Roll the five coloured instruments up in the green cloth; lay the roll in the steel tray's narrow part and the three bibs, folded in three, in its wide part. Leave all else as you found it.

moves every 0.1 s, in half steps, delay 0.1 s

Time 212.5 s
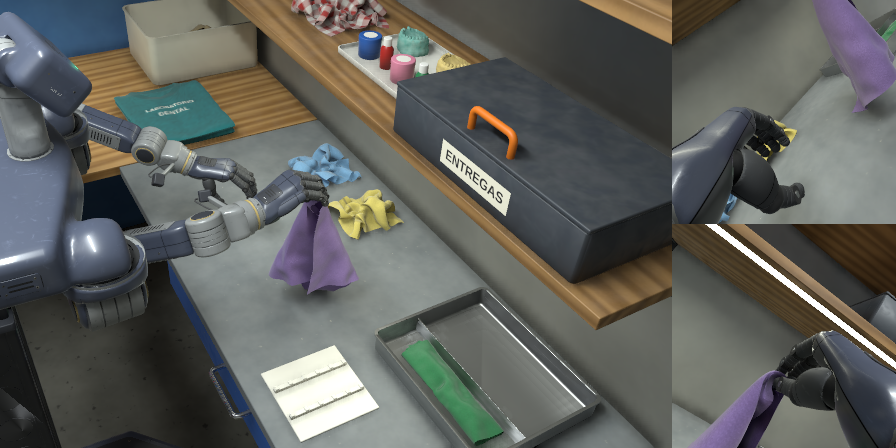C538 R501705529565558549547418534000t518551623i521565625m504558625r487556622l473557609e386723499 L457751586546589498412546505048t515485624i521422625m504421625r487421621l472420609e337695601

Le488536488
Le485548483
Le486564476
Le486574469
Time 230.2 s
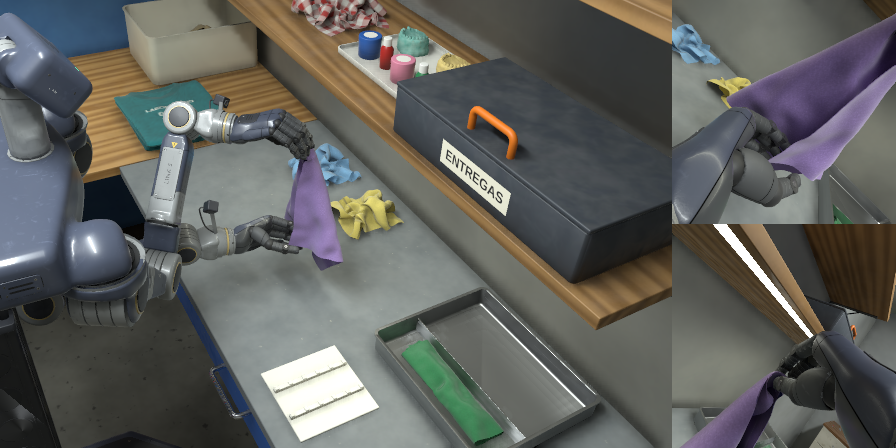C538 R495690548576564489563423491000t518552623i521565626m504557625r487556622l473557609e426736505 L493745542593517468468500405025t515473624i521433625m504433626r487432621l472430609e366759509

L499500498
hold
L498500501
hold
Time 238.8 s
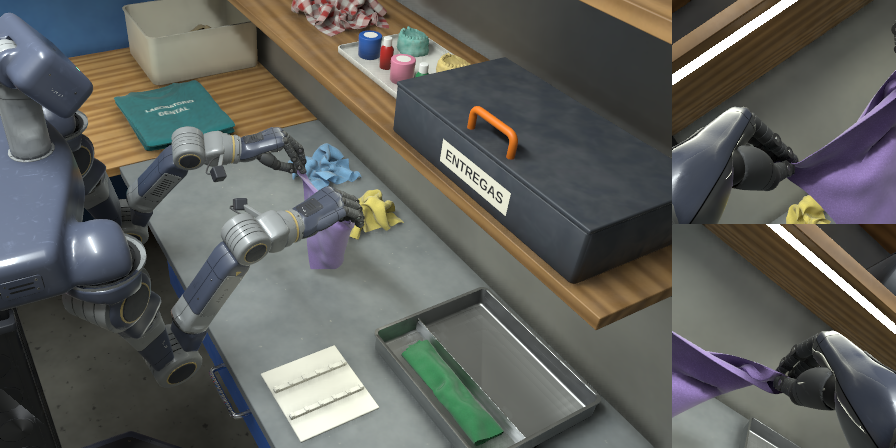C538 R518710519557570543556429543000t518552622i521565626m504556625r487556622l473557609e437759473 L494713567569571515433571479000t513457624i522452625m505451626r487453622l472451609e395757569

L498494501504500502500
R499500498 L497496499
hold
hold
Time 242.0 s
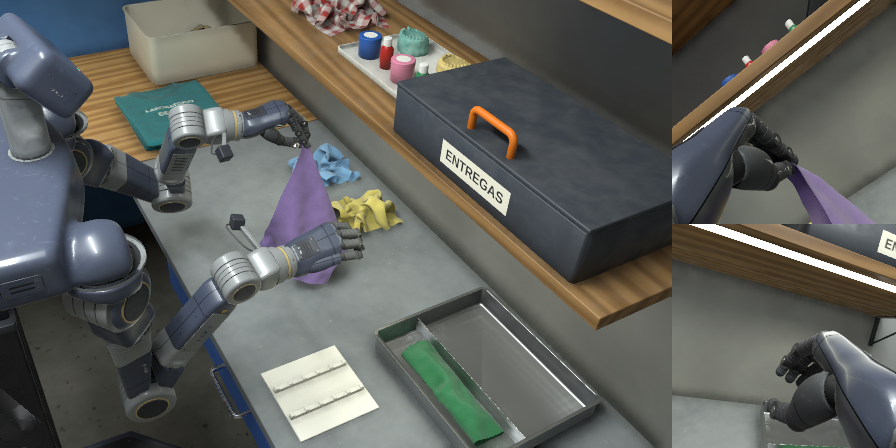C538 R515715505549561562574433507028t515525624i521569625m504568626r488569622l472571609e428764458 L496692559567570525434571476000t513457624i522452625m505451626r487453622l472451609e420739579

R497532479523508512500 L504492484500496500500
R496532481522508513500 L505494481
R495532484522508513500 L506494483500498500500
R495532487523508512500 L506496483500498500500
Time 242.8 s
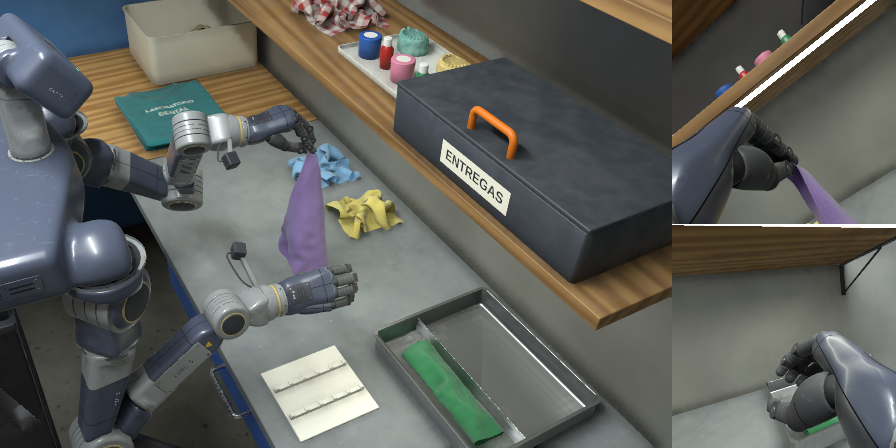C538 R514728499548546575584451477028t515525624i521569625m504568626r488569622l472571609e416763429 L499690551565571527435571473000t513457624i522452625m505451626r487453622l472451609e427734575

R489524497523508512500 L505498481500498500500
R489524497523508512500e482490478 L505498481502496499500
R491524496522508513500 L507500480
R491524496522508513500 L507500480500498500500
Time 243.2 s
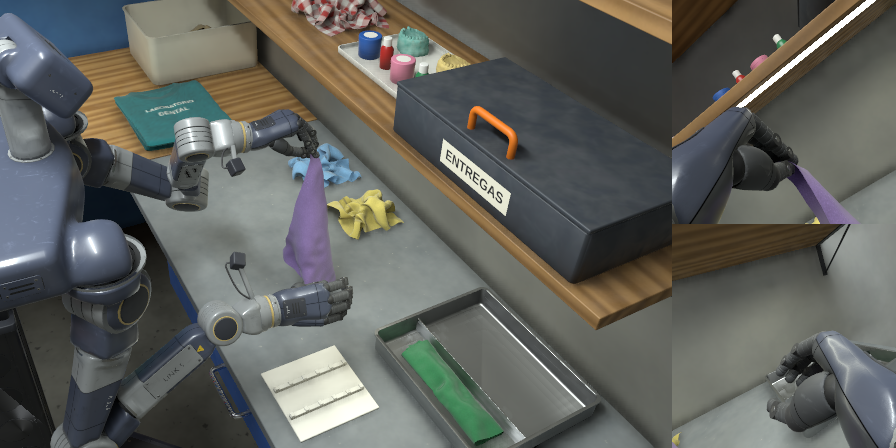C538 R512734498549537579586464464028t515525624i521569625m504568626r488569622l472571609e411761423 L500690547565570529436571472000t513457624i522452625m505452626r487453622l472451609e431733572

R492524498523508512500 L506498478500498500500
R490524499523508512500 L504498479500496500500
R488524500522508513500 L507500480
R489524502522508513500 L507498480500498500500
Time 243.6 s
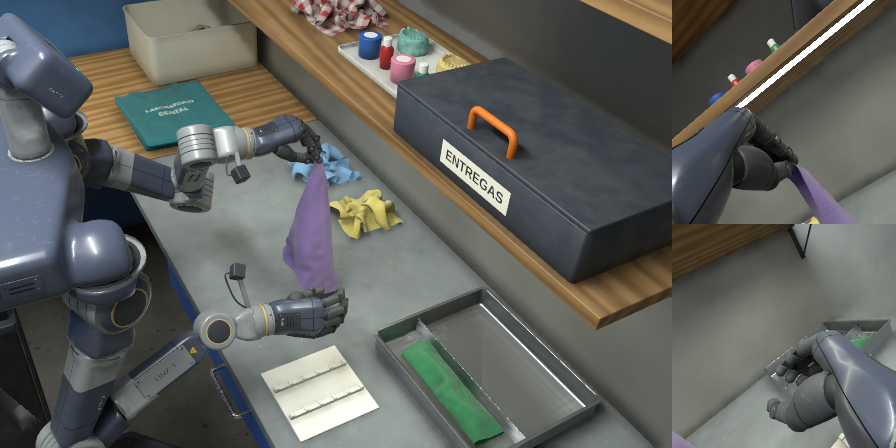C538 R510740498551527582586481453028t515525624i521569625m504568626r488569622l472571609e405759422 L503691542564571530436571470000t513457624i522452625m505452626r487453622l472451609e435731568

R490524503522508513500 L506498478500498500500
R490520503519508509500 L505498481e511490491
R492516502517506509500 L504500484500498500500e509490495
R493512504511504507500 L503500489
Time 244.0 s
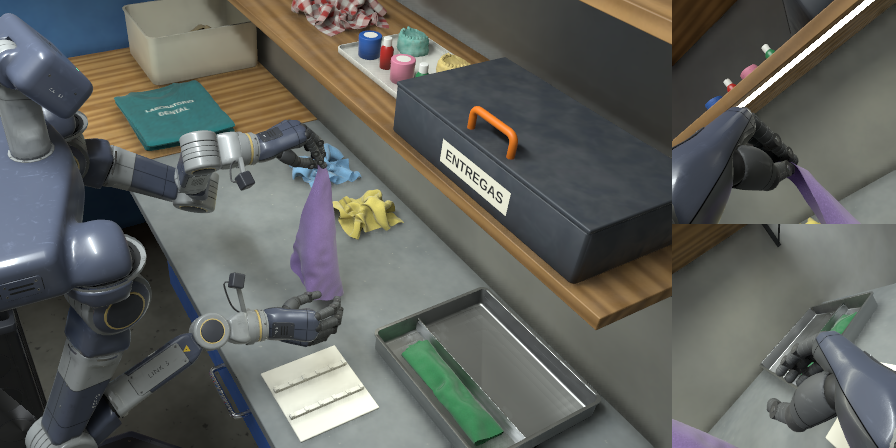C538 R509744498554520582584494446028t515525624i521569625m504568626r488569622l472571609e402759423 L504690538563571531436571469000t513457624i522452625m505452626r487453622l472451609e437729566

R495508503508502505500 L500498493
L500498496
hold
hold
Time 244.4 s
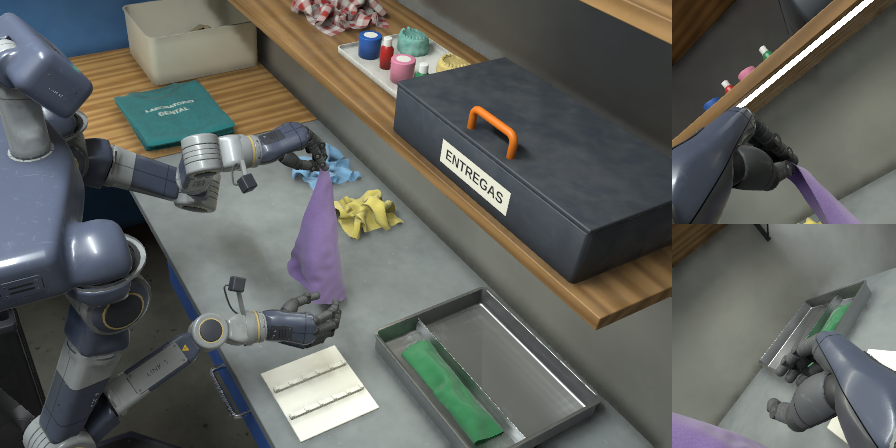C538 R509745499554517582584499445028t515525624i521569625m504568626r488569622l472571609e401758424 L505691536563571531436571469000t513457624i522452625m505452626r487453622l472451609e438728565

hold
hold
hold
L497498502
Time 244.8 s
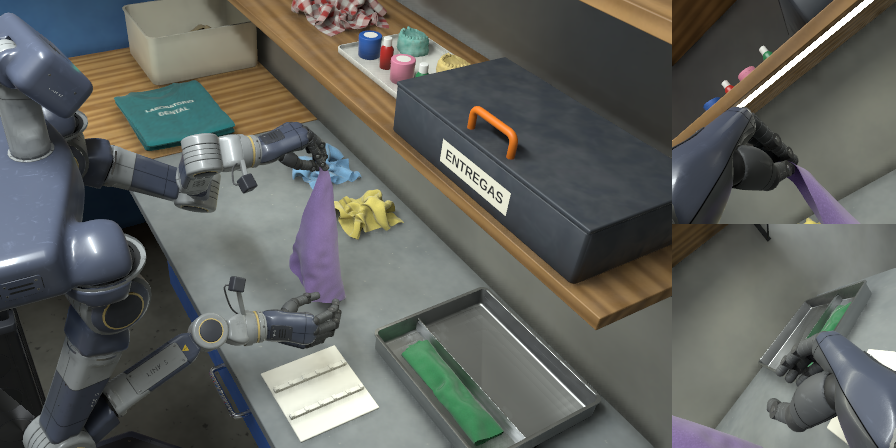C538 R509745499554517582584499445028t515525624i521569625m504568626r488569622l472571609e401758424 L505690537563571531436571469000t513457624i522452625m505452626r487453622l472451609e438728565

R496500500
hold
hold
hold
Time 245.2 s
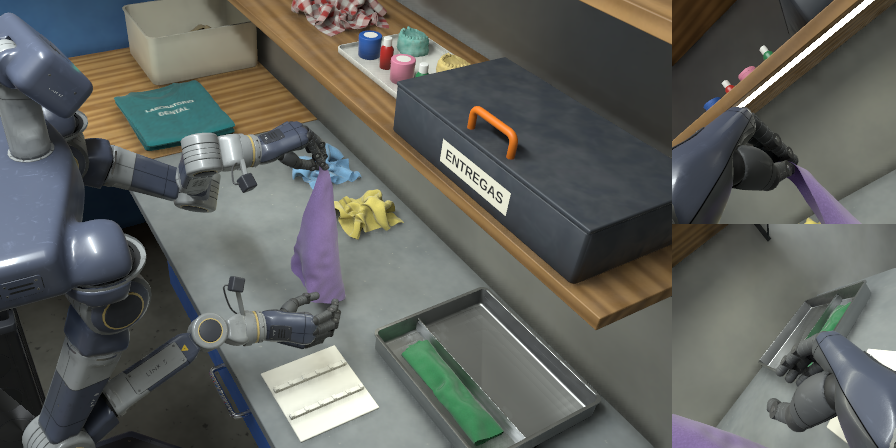C538 R508745499554517582584499445028t515525624i521569625m504568626r488569622l472571609e401758423 L505690537563571531436571469000t513457624i522452625m505452626r487453622l472451609e438728565

hold
hold
hold
hold
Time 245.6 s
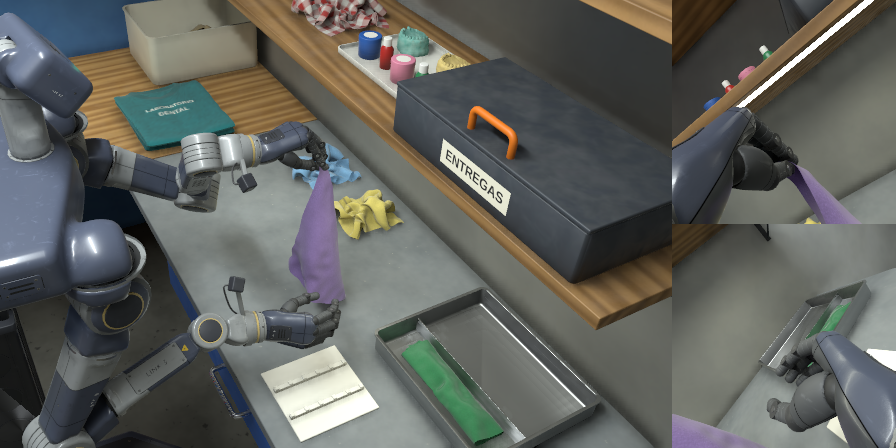C538 R508745499554517582584499445028t515525624i521569625m504568626r488569622l472571609e401758423 L505690537563571531436571469000t513457624i522452625m505452626r487453622l472451609e438728565

hold
hold
hold
hold
R495498499 L495494499499492498500
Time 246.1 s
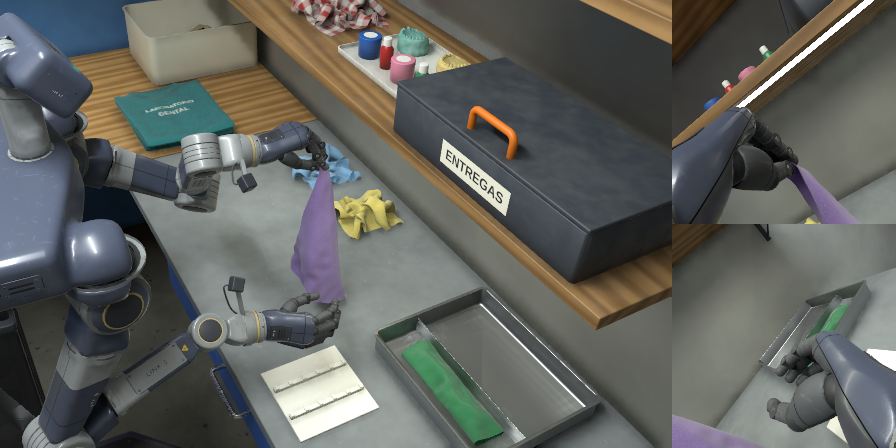C538 R508745499554517582584499445028t515525624i521569625m504568626r488569622l472571609e401758423 L505690537563571531436571469000t513457624i522452625m505452626r487453622l472451609e438728565

R490498494 L495490496498486497500
R484498493e493494488 L496488493499480494500
R482498492e489492486 L496488493498476492500
R483500491e487492489 L496490493496474493500
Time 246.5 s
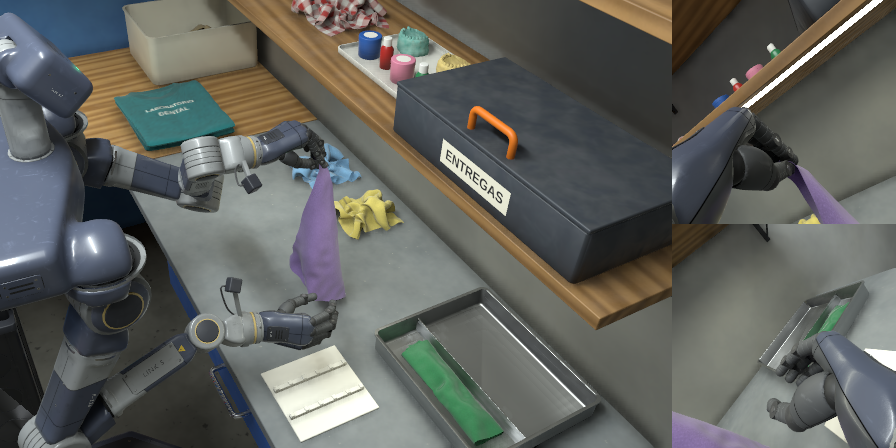C538 R506745498554517582584499445028t515525624i521569625m504568626r488569622l472571609e399757421 L504689536562569538443572461000t514457624i522452625m505452626r487453622l472451609e442725560

R484500493e489492493 L497494495496474493500e515492463
R484500496502502499500e489492493 L498496497496474493500e510502454
R485498498e488492495 L500498496496474493500e508506451
R485500498500502500500 L500498496498474492500e506506452
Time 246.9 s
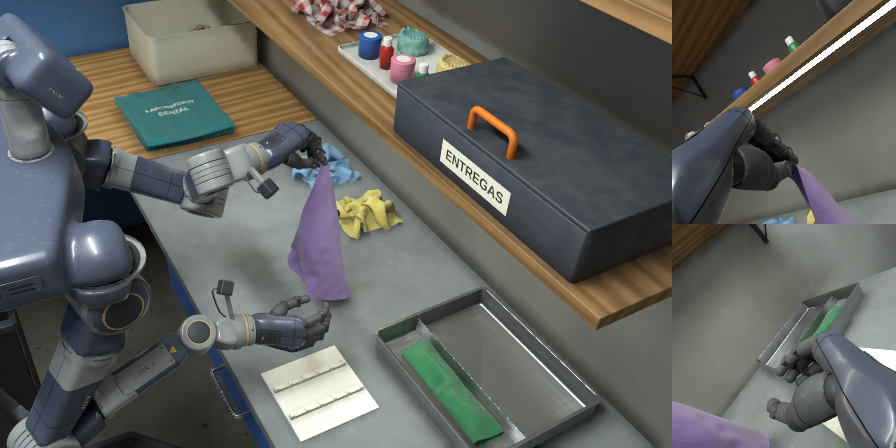C538 R503745496555517582583499444028t515525624i521569625m504568626r488569622l472571609e396755419 L504687535557568547456573448000t514457624i522451625m505452626r487453622l472451609e444724551

R483500499 L498498497498474492500e505504453
R483502499500502500500 L498498497497474495500e505502453
R482502501500502500500 L500498496497474495500e504500451
R483502503500502500500 L500498496496474493500e500502449
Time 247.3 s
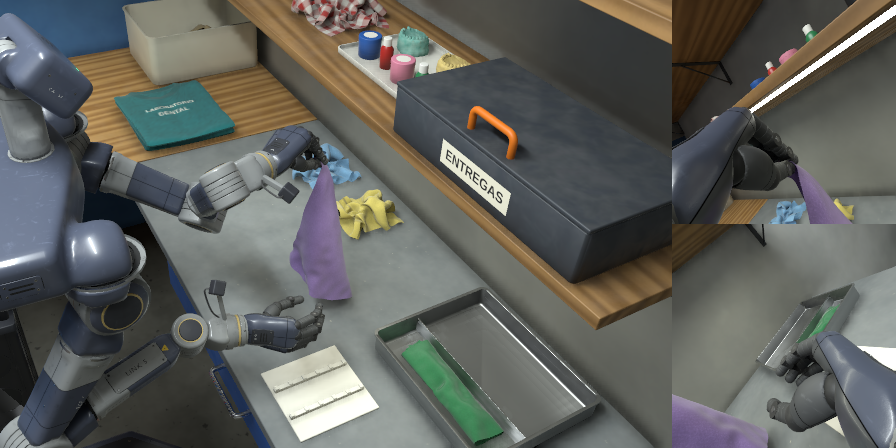C538 R500746496556517581582500443028t515525624i521569625m504568626r488569622l472571609e394753418 L504687535550566555469574440000t514457624i522451625m505453626r487453622l472451609e445725543

R483502503500504500500 L498498497496474493500e498502445
R483504503500504500500 L498500497496474493500e495502445
R482504506500504500500 L501498497498474492500e494498443
R483504507500504500500 L501498497498474492500e494494443
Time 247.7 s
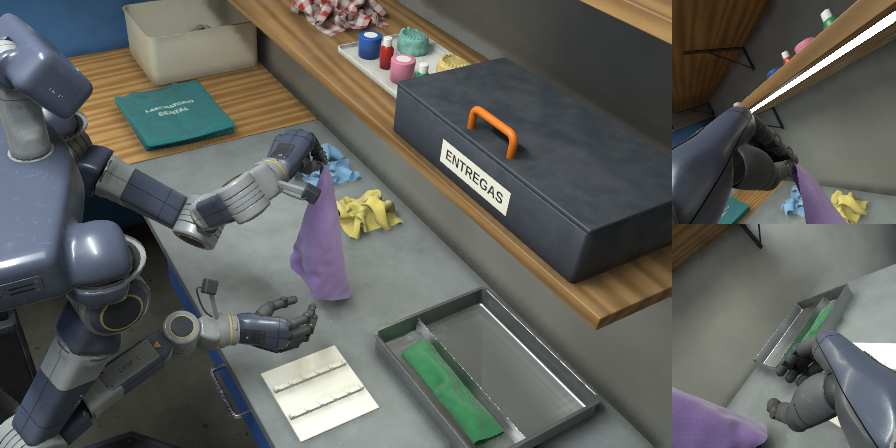C538 R497746496558517580581500441028t515525624i521569625m504568626r488569622l472571609e392752418 L504687534542566562485573433000t514457624i522451625m505453626r487453622l472451609e445725531

R483504507500504500500 L499498498496474493500e495490445
R485504509500504500500 L499498498496474493500e492486444
R485502509500504500500 L499498498498474492500e492480444
R486502511500506500500 L499498498498474492500e493474441
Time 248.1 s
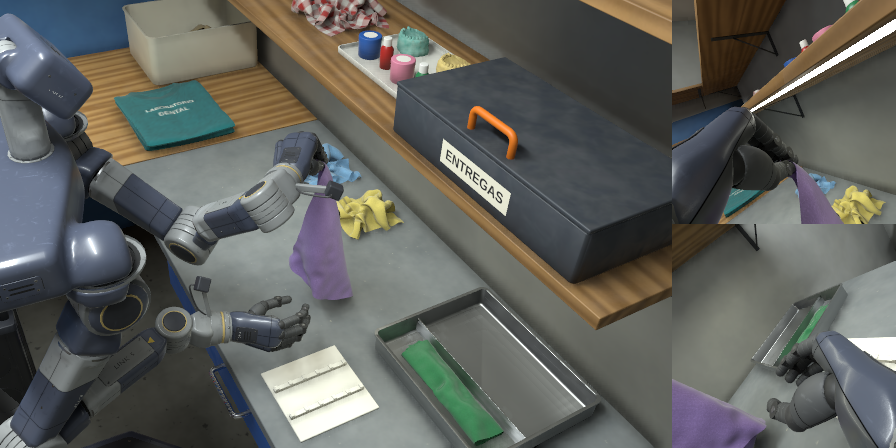C538 R494748498561517578579500438028t515525624i521569625m504568626r488569622l472571609e392752417 L504687534532566568503571430000t514457624i522451625m505453626r487453622l472451609e443723518

R486506511500506500500 L499500498496474493500e491470442
R487504510499504498500 L499498498496478493500e493466449
R488502512499504498500 L499498498497482495500e491468457
R492502510500504500500 L499498498498486497500e491472468
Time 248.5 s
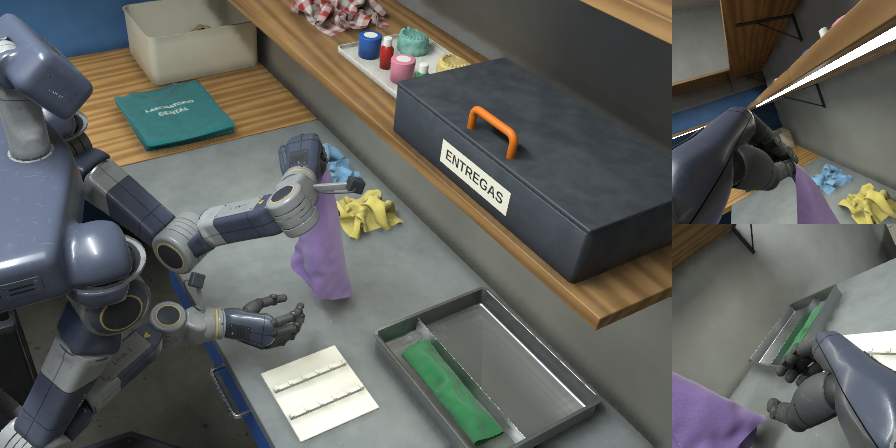C538 R491749500564517575576499435028t515525624i521569625m504568626r488569622l472571609e394754418 L505687533521566572522568430000t514457624i522451625m505453626r487453622l472451609e441715504

R494502506 L498498501499490498500e497476479
R495500503
hold
hold
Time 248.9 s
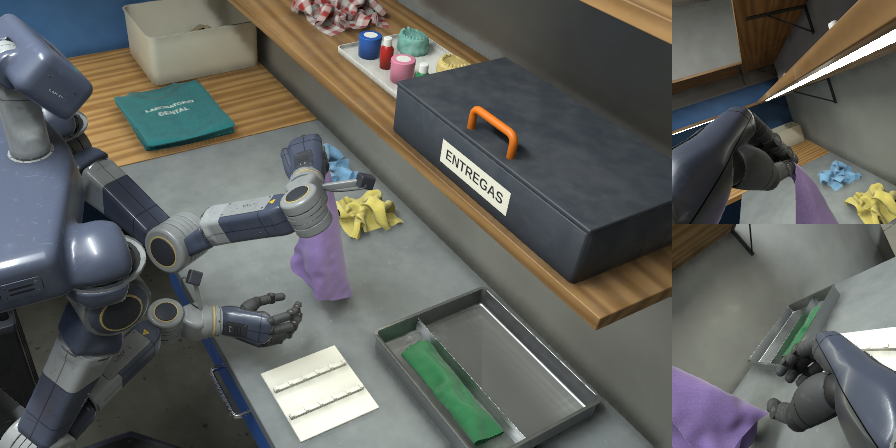C538 R490749501565517574575500434028t515525624i521569625m504568626r488569622l472571609e394754419 L505687533517567572526568431000t514457624i522451625m505453626r487454622l472451609e440712501

L497500499
hold
hold
hold
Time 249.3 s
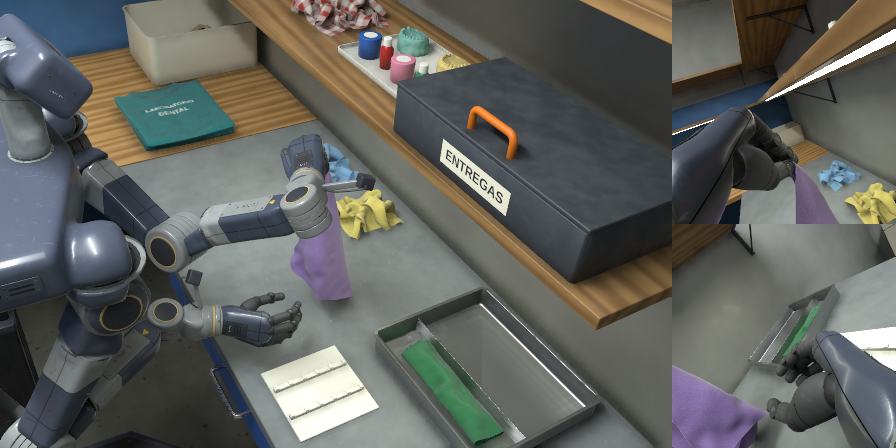C538 R490749501565517574575500434028t515525624i521569625m504568626r488569622l472571609e394754419 L505687533517567572526568431000t514457624i522451625m505453626r487454622l472451609e440712501

hold
hold
hold
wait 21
L495498503500502504500e495500491
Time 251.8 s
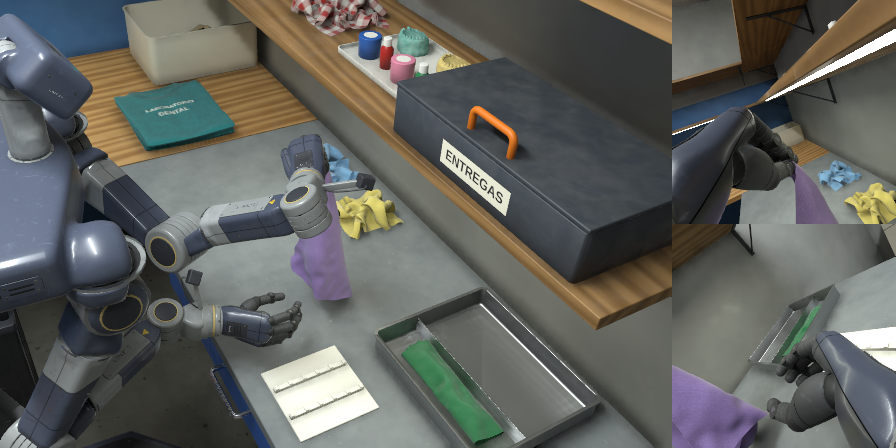C538 R490749501565517574575500434028t515525624i521569625m504568626r488569622l472571609e394754419 L505687533517567572526568431000t514457624i522451625m505453626r487454622l472451609e440712501

L495498503500504512500e492500486
L495498503499508517500
L495496503497510523500
L495496503499510526500e493502492
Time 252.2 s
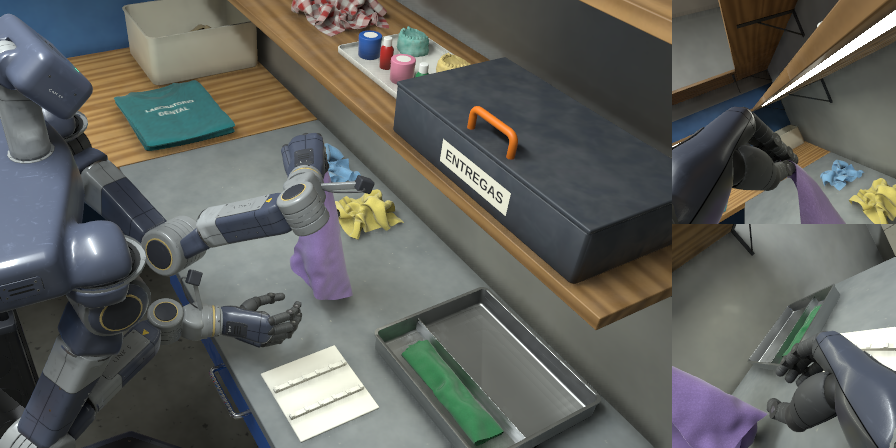C538 R490749501565517574575500434028t515525624i521569625m504568626r488569622l472571609e394754419 L504687533514569571516570430000t514457624i522451625m505453626r487454622l472451609e439713499

L495496503499510526500
L495498503498510524500
L495498503498510524500
L493498504499510526500
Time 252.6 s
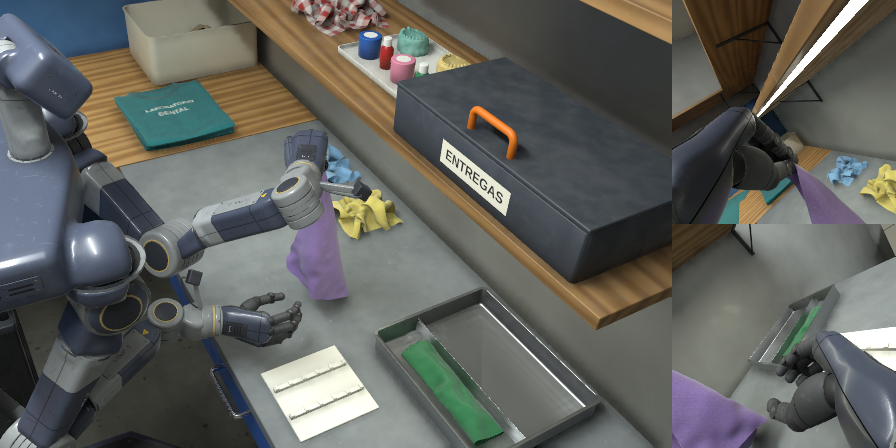C538 R490749501565517574575500434028t515525624i521569625m504568626r488569622l472571609e394754419 L504687534505571570496570429000t514457624i522451625m505453626r487453622l472451609e438713498

L493498504501510525500
L495498503500510523500
L495498503498510524500
L497496502499510526500
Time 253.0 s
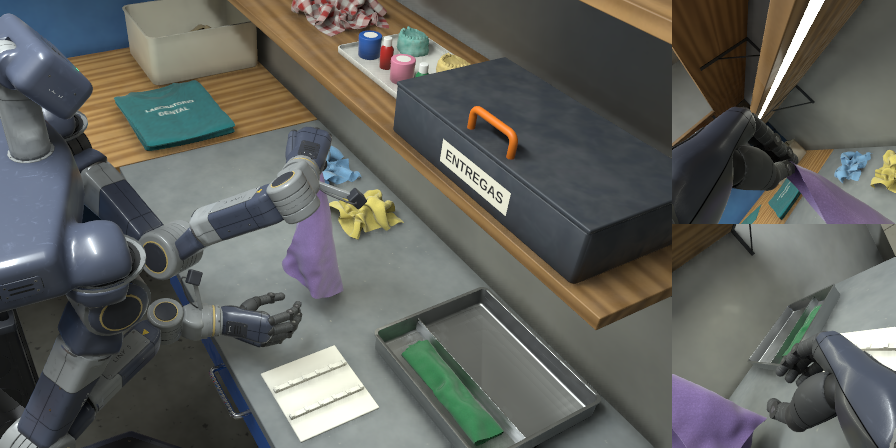C538 R490749501565517574575500434028t515525624i521569625m504568626r488569622l472571609e394754419 L502686534497572570478567429000t514457624i522451625m505452626r487453622l472451609e437714497

L497496502498510524500
L495498503499510522500
L495498503499508517500
L497498502498506513500
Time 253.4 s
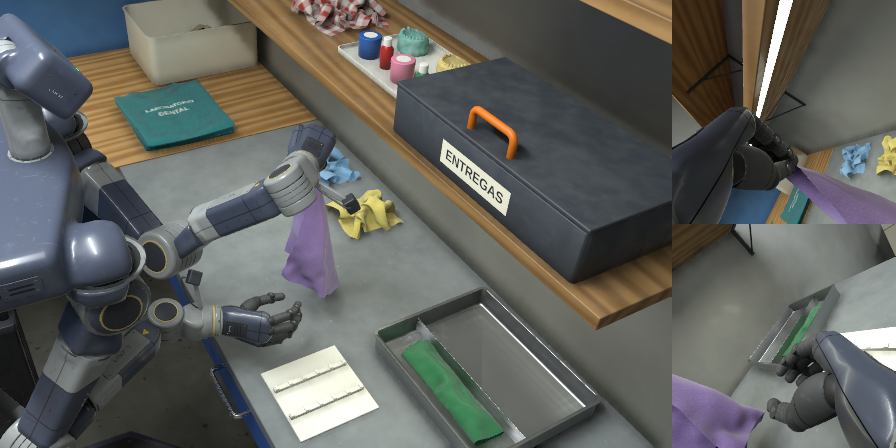C538 R490749501565517574575500434028t515525624i521569625m504568626r488569622l472571609e394754419 L502686535488571569459560431000t514456624i522451625m505452626r487453622l472451609e437713497

L497498502501504509500
L496500500500502504500
hold
L497498502
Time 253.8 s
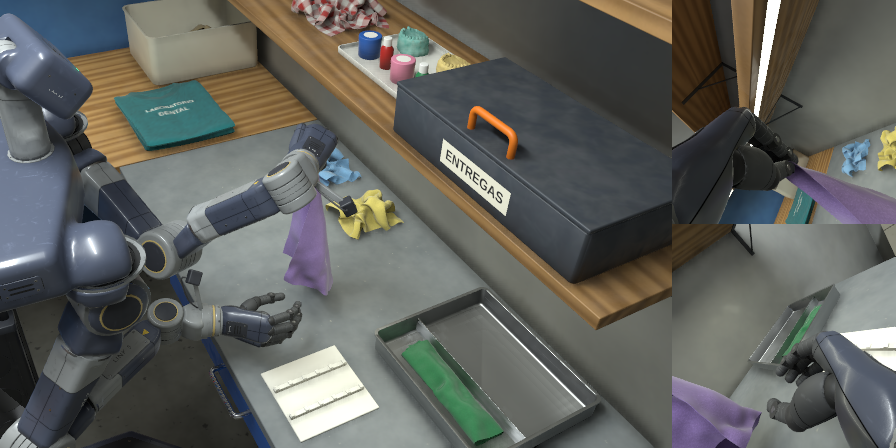C538 R490749501565517574575500434028t515525624i521569625m504568626r488569622l472571609e394754419 L502686535486571570455558432000t514456624i522451625m505452626r487454622l472451609e437713496

hold
L497498502
hold
hold
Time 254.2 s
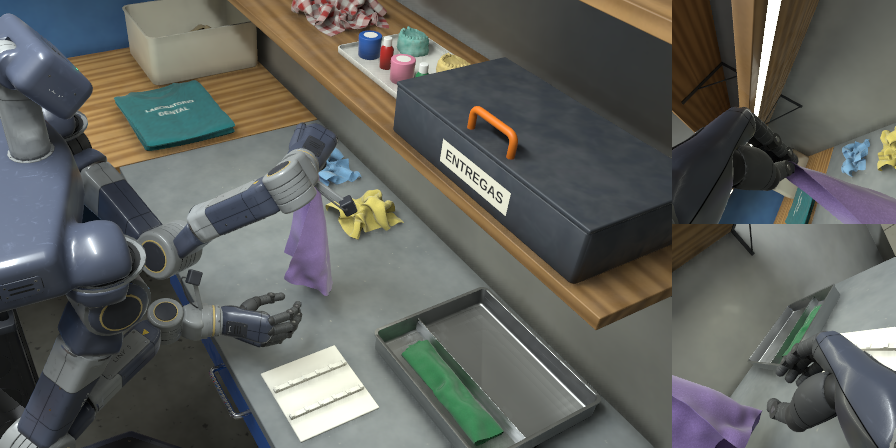C538 R490749501565517574575500434028t515525624i521569625m504568626r488569622l472571609e394754419 L502686535486571569455558432000t514456624i522451625m505452626r487453622l472451609e437713496

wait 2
R494498510500508500500t500497500i500503500m500503500r500503500l500503500
R488496519500514500500
R482496529499520503500
R478494534499524503500
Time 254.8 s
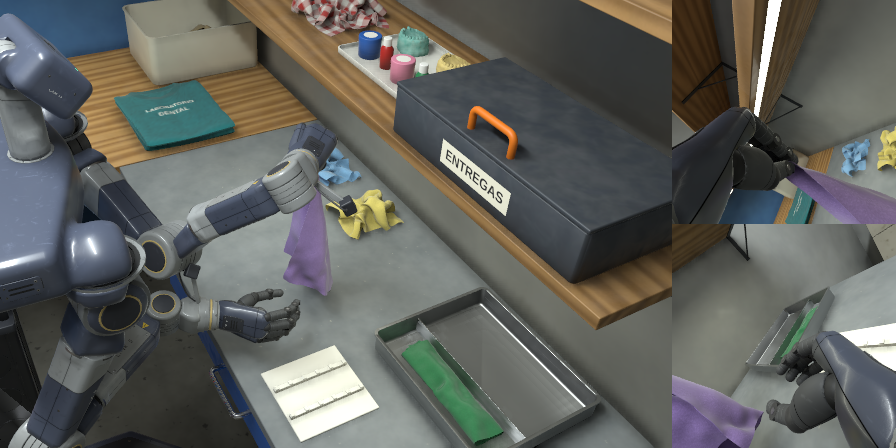C538 R489749505572518567568501427033t515523624i521571625m504571626r488572622l472573609e400758424 L502686535486571570455558432000t514456624i522451625m505452626r487454622l472451609e437713496

R477494537498526501500
R477496537499526503500
R480496533499526503500
R483496531497526502500
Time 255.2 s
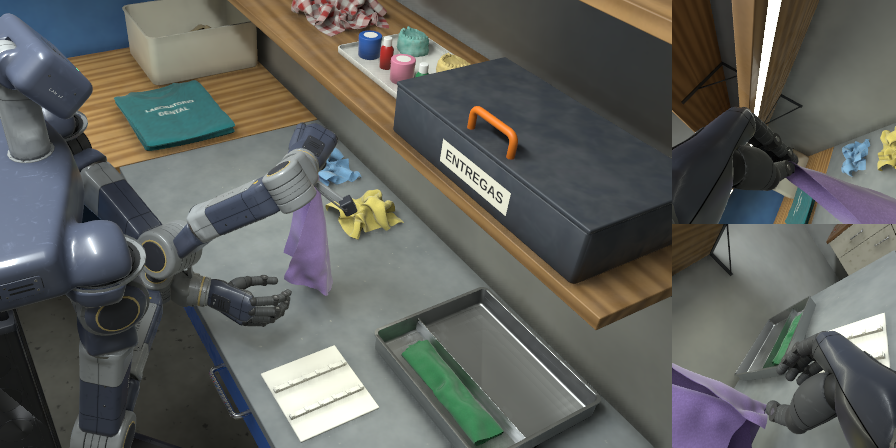C538 R485748511584519551552501415034t515523624i521571625m504571626r488572622l472574609e423765438 L502686535486571569455558432000t514456624i522451625m505452626r487453622l472451609e437713496

R486496524497520502500
R490496518499514503500e542494552
R490496515501512502500e498498540
R488496514500512500500e479500536
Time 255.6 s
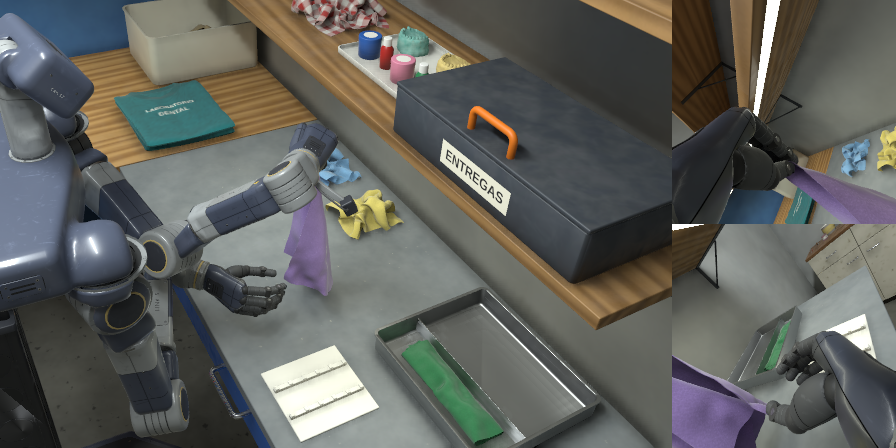C538 R483747515589521540540501409034t515523624i521571625m504571626r488572622l472574609e436765451 L502686535486571569455558432000t514456624i522451625m505452626r487454622l472451609e437713496

R490496515500512500500e469500534
R490498515499512503500e463498536
R492498514498514501500e461496537
R492498514498514501500e460494538
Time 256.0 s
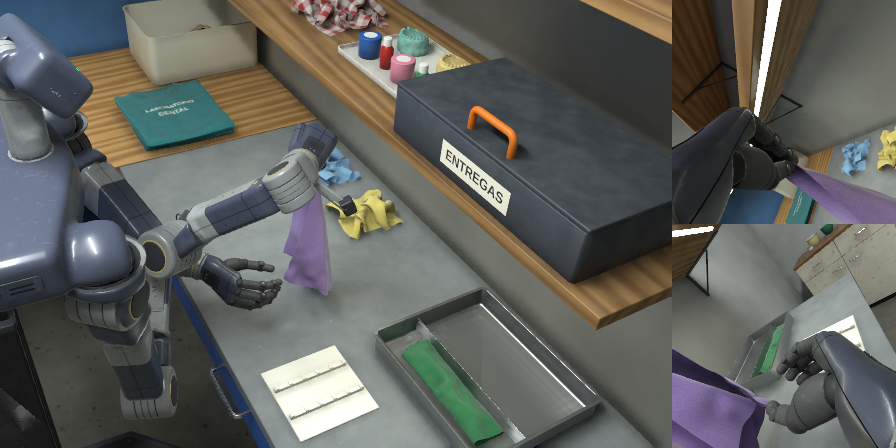C538 R481747518592522532532500405034t515523624i521571625m504571626r488572622l472574609e430765457 L502686535486571569455558432000t514456624i522451625m505452626r487453622l472451609e437713496

R490498518499518503500e451488547
R489498521499524503500e442480560
R507506519498520501500e453480551
R534512517500510500500e483486534
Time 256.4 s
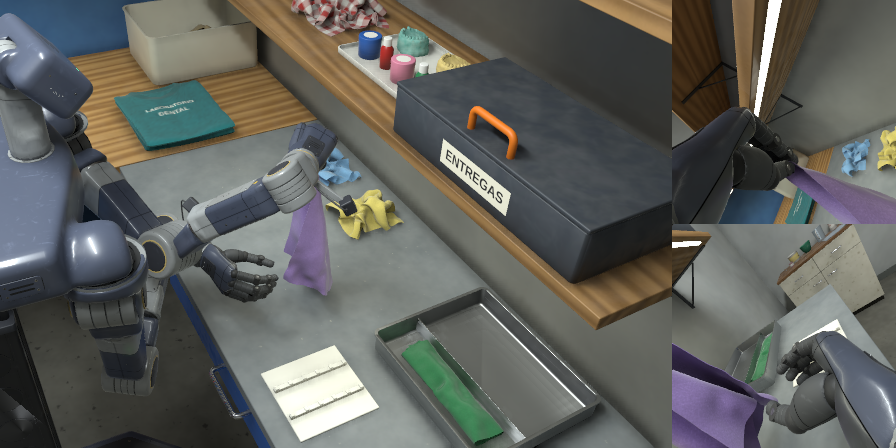C538 R480747521596523517518500402034t515523624i521571625m504571626r488572622l472574609e419762468 L502686535486571569455558432000t514456624i522451625m505452626r487454622l472451609e437713496

R547512509
R547510500
R534506498500500500500
R520504498
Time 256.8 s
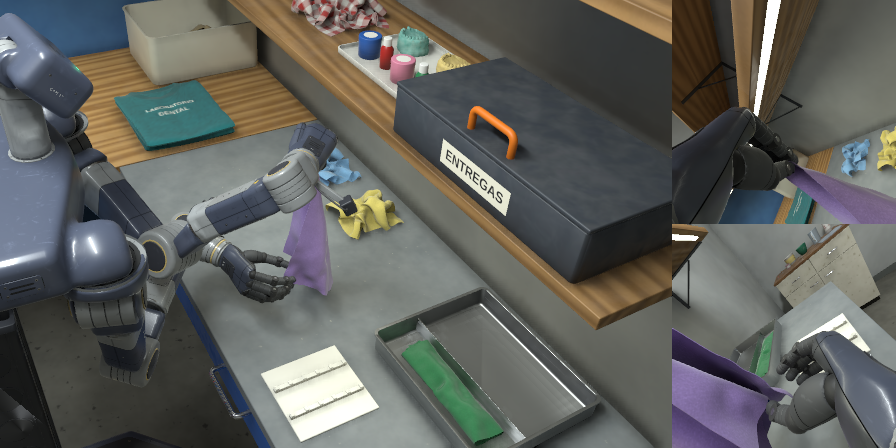C538 R490750523596523514515500401034t515523624i521571625m504571626r488572622l472574609e418760472 L502686535486571569455558432000t514456624i522451625m505452626r487454622l472451609e437713496

R509502499
hold
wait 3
Rt500501500i500499500m500498500r500499500l500499500
Rt500505500i500495500m500494500r500495500l500495500
